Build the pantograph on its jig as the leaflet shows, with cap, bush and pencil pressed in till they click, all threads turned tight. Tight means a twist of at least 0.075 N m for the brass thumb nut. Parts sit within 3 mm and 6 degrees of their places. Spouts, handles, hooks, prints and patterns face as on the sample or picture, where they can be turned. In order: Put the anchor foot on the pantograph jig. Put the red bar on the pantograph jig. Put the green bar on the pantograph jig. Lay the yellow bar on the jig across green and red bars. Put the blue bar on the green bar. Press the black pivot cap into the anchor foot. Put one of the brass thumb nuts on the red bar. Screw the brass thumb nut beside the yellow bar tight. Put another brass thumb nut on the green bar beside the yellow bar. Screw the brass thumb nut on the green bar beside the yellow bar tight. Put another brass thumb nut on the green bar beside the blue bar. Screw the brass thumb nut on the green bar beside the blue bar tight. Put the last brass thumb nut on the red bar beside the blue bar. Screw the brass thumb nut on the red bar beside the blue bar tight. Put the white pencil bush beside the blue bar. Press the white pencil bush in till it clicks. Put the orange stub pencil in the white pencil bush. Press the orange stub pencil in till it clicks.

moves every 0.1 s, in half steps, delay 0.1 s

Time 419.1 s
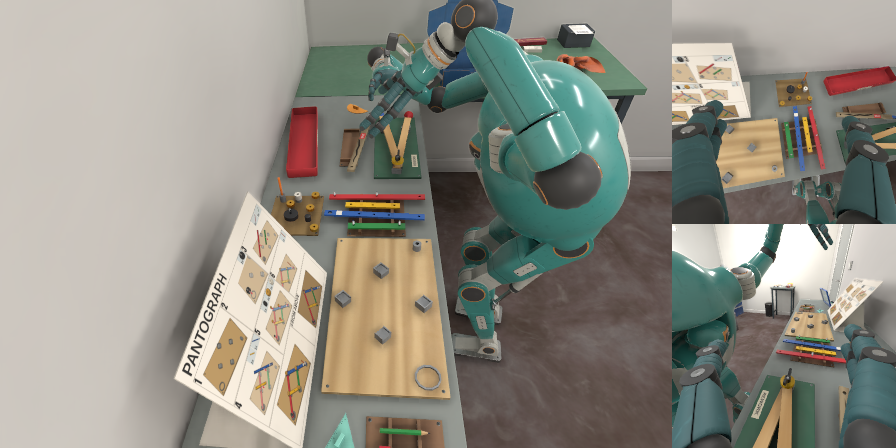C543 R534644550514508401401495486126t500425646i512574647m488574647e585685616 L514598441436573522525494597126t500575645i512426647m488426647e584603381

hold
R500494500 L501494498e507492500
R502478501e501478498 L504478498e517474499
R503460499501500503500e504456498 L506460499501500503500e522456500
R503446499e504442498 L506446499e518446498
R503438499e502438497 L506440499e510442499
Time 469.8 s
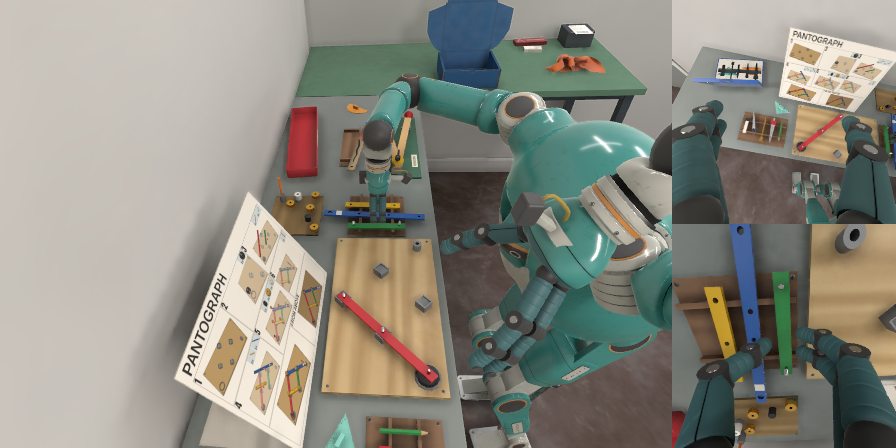C543 R514685457500600500491500400026t500478646i512521647m488521647e542633526 L529591317432574500494494600126t500575645i512426647m488426647e622589285

R500546500
R500534500e502510501
R500518500
R500506500
hold
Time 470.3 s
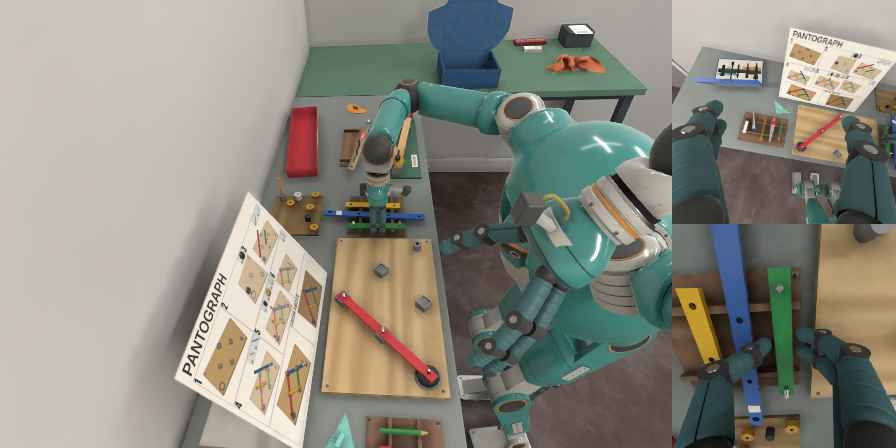C543 R514693457500600500491500400026t500478646i512521647m488521647e542636527 L529591317432574500494494600126t500575645i512426647m488426647e622589285

hold
Rt500505500i500496500m500496500
Ri500495500m500495500
Rt500505500i500495500m500495500
Rt500505500i500495500m500495500
Rt500501500i500499500m500499500
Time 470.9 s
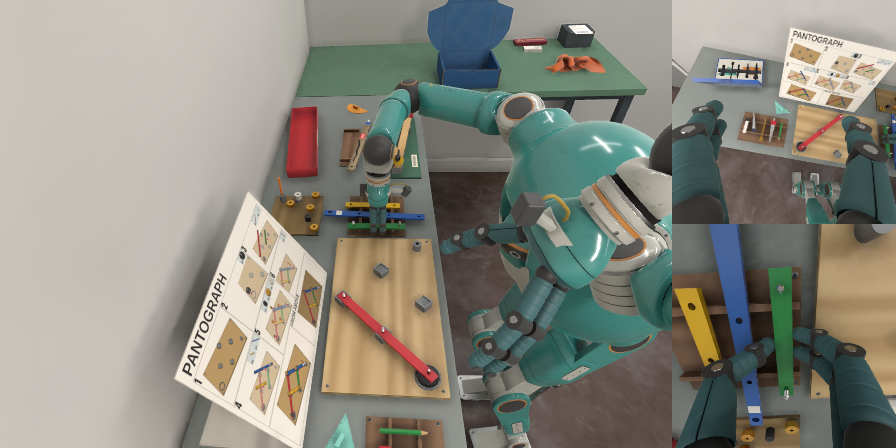C543 R514693457500600500491500400017t500482646i512517647m488517647e542636527 L529591317432574500494494600126t500575645i512426647m488426647e622589285

Rt500510496i500493497m500493497
Rt500520491i500485494m500486494
Rt500526486i500480491m500480491
hold
Rt500525487i500480491m500480491
Ri500479491
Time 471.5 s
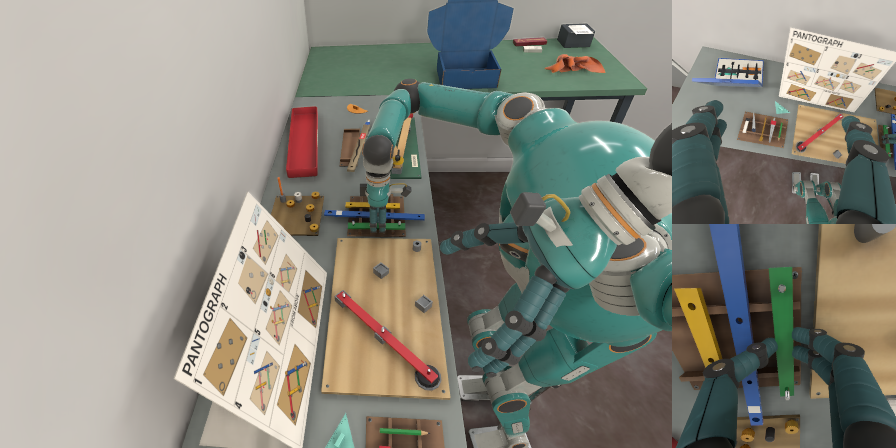C543 R514693457500600500491500400013t500485645i512516646m488516646e542636527 L529591317432574500494494600126t500575645i512426647m488426647e622589285

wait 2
R500492500
R500482500
R502462494500504500500
R504446483500508500500
R512446460500518500500
R520458434500528500500
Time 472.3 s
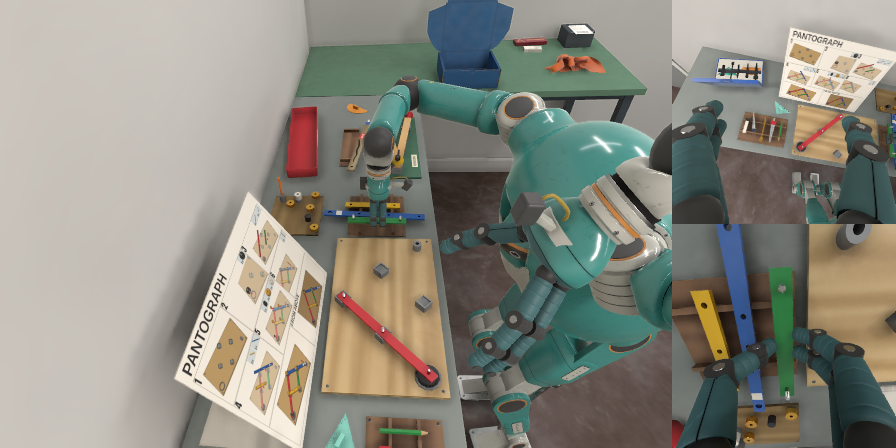C543 R515684455500600500487500401013t500485645i512516646m488516646e539632524 L529591317432574500494494600126t500575645i512426647m488426647e622589285

R526476409498538499500
R529492397498546499500
R532498389497550501500
R531500391497550501500
R531504394497548501500
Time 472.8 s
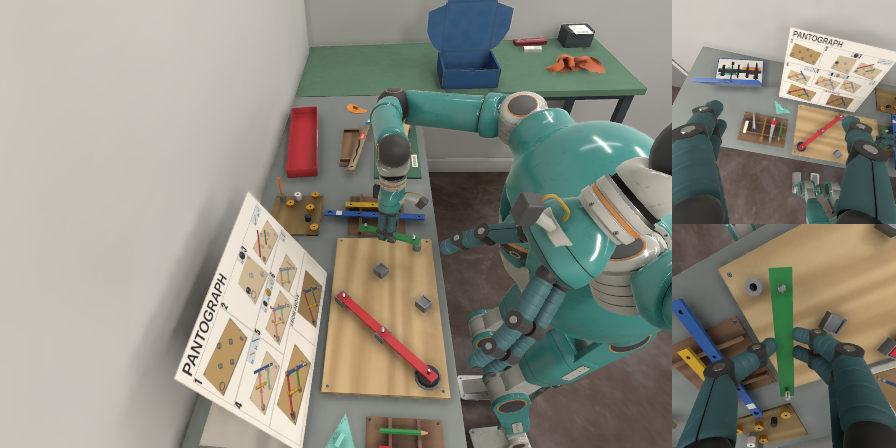C543 R522679428499600498450498413013t500485645i512516646m488516646e526634500 L529591317432574500494494600126t500575645i512426647m488426647e622589285

R530510400497546501500
R523518422499536502500
R515522445500524500500
R507518471498514499500
R502512489
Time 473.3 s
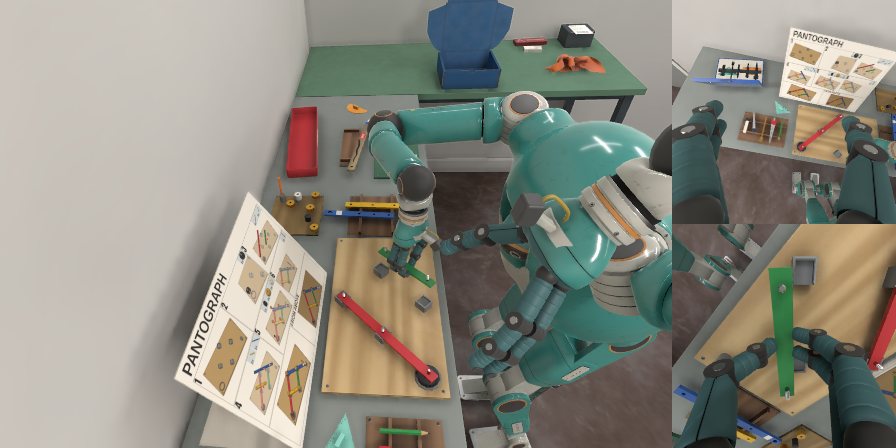C543 R528683407498600499425497434013t500485645i512516646m488516646e521637481 L529591317432574500494494600126t500575645i512426647m488426647e622589285

hold
hold
hold
hold
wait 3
R497500498501500498500
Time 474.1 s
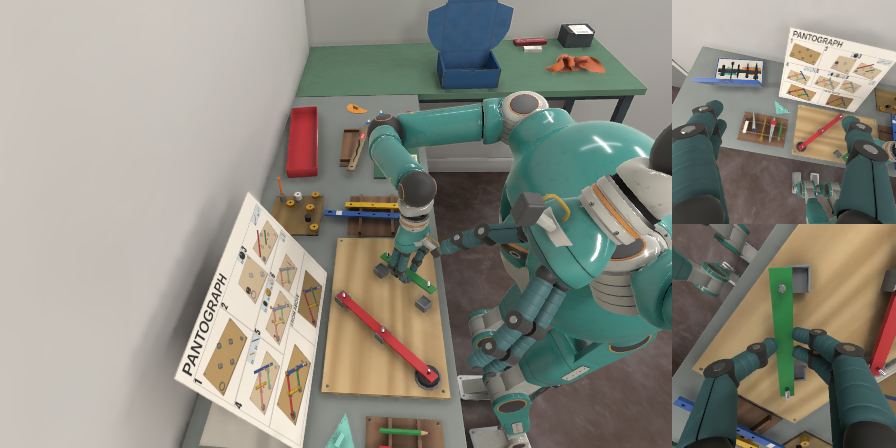C543 R528684407498600498424497435013t500485645i512516646m488516646e521638481 L529591317432574500494494600126t500575645i512426647m488426647e622589285

R494500494503500495500
R489506488508500488500
R483512482511502483500
R485518483509502487500
R491520492505500492500
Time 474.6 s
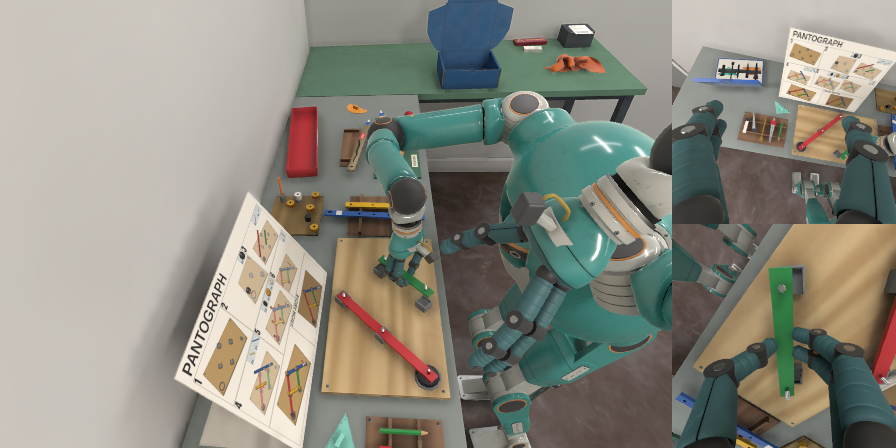C543 R526686404507600504424508436013t500485645i512516646m488516646e521639475 L529591317432574500494494600126t500575645i512426647m488426647e622589285

R497518498
R498512499
R497506501
R498502503t500524488m500479491
R499502502502500501500
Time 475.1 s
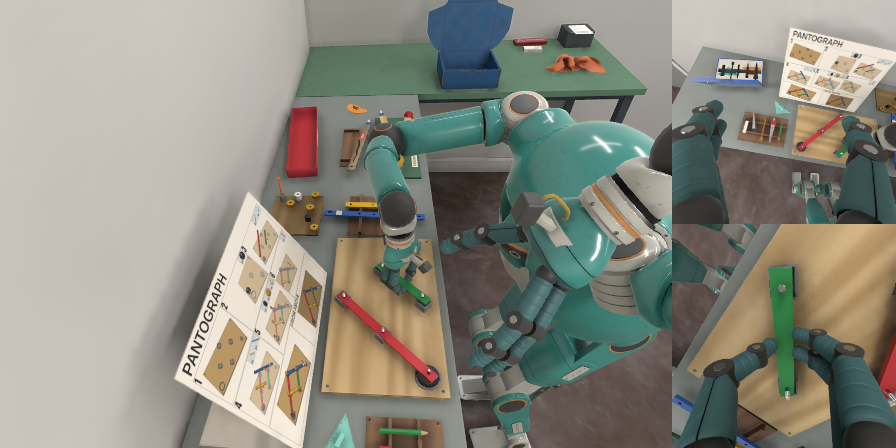C543 R525690403509599505424511436013t500485645i512516646m488516646e521640475 L529591317432574500494494600126t500575645i512426647m488426647e622589285

R500504500502500504500
R498504499502500504500
R497502498
R498502499496500507500
R502504501488500514500e501496524
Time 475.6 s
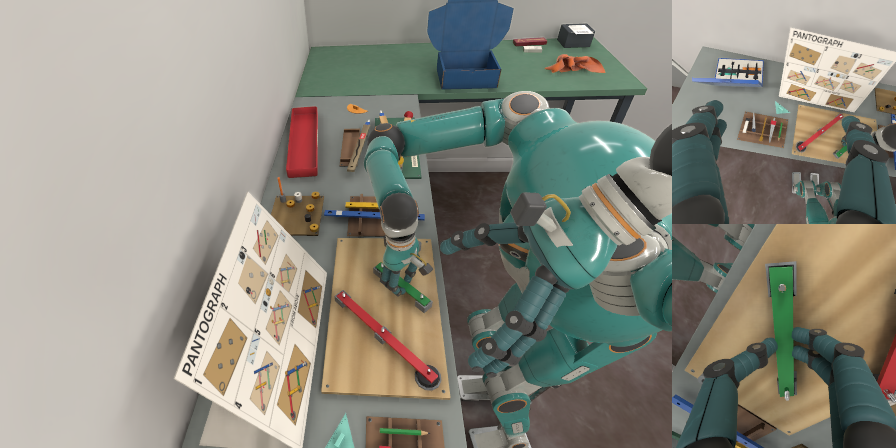C543 R524690403507600506424510436013t500485645i512516646m488516646e521640474 L529591317432574500494494600126t500575645i512426647m488426647e622589285

R503506502485500516500
R502506504488500514500
R502504501493500507500
hold
hold
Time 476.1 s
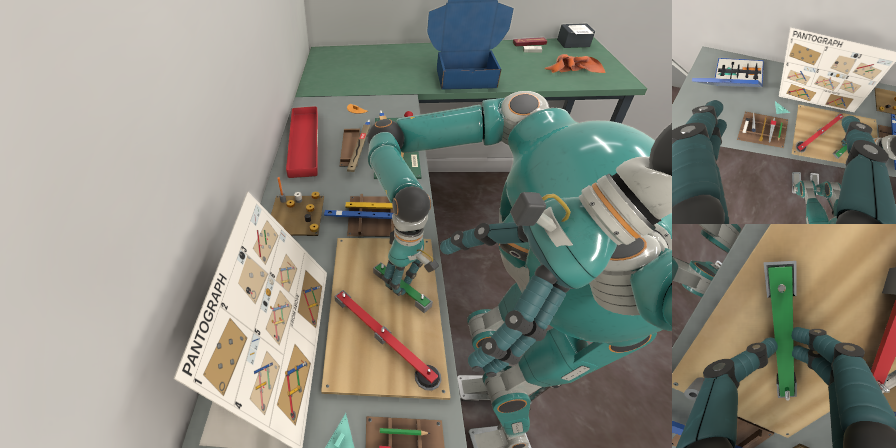C543 R525691403496600497424495435013t500485645i512516646m488516646e522640479 L529591317432574500494494600126t500575645i512426647m488426647e622589285

Rt500518492i500484494m500484494
Rt500506498i500494498m500494498
Rt500499500i500501500m500501500
Rt500498500i500502500m500502500
Rt500497500i500503500m500503500
Rt500497500i500503500m500503500
hold
Rt500498500i500502500m500502500
hold
Rt500499500
Rt500499500
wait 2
R500494500
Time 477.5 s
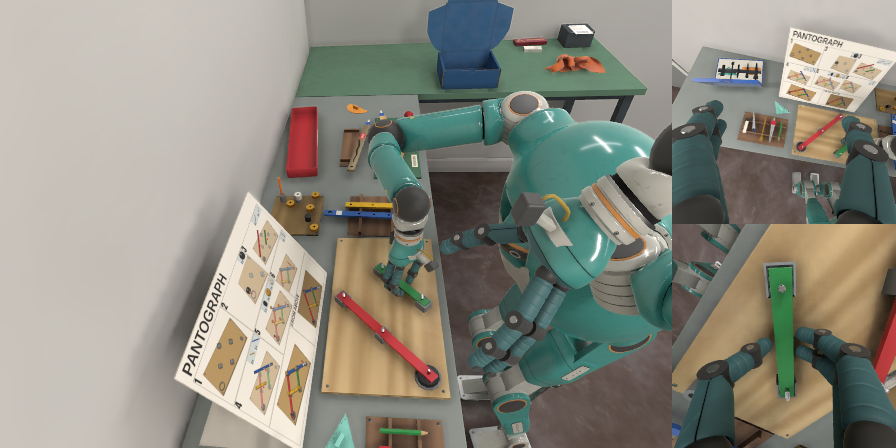C543 R525692403496600497424495435025t500478645i512521647m488521647e522640479 L529591317432574500494494600126t500575645i512426647m488426647e622589285

R501482503
R500462507
R496444517500496500500
R493438541500488500500
R489444567503480499500
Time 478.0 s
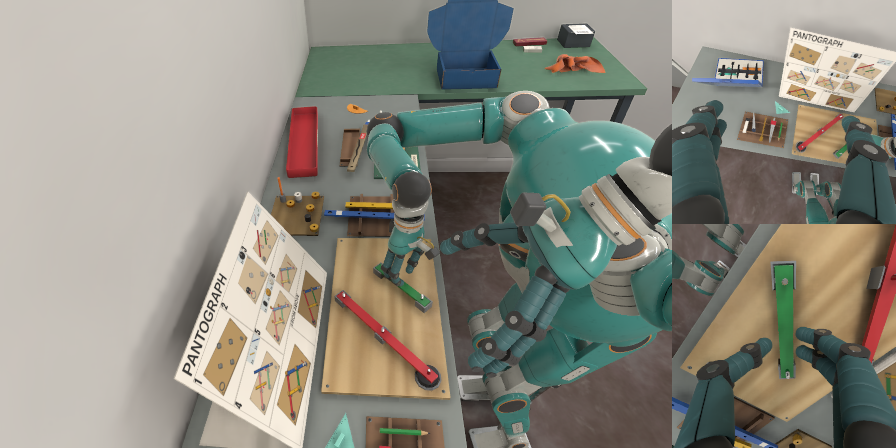C543 R524680408496600496426495432025t500478645i512521647m488521647e521634483 L529591317432574501494494600126t500575645i512426647m488426647e622589285

R486462591503474499500
R483480606501470498500
R481494612501470498500
R483500613503468499500
R483502613503468499500e556486601
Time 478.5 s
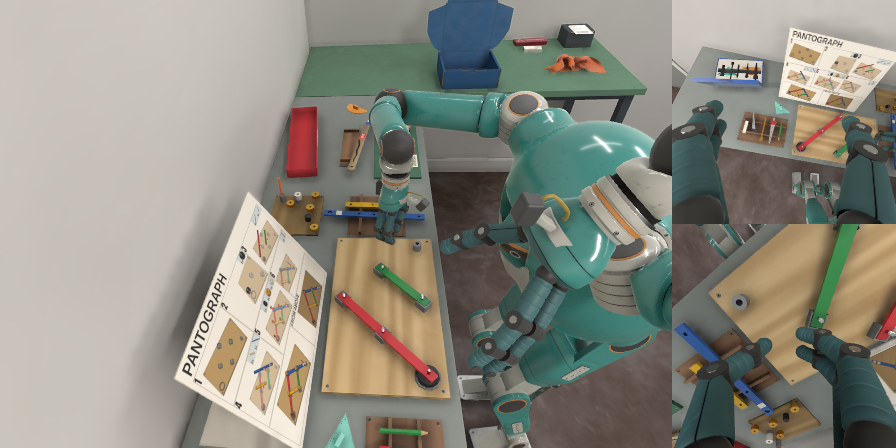C543 R520675436498600497447496415025t500478645i512521647m488521647e530631510 L529591317432574501494494600126t500575645i512426647m488426647e622589285

R481500612503468499500
R481500612503466499500
R482502611503466499500
R484506609503468499500
R485510603503470499500
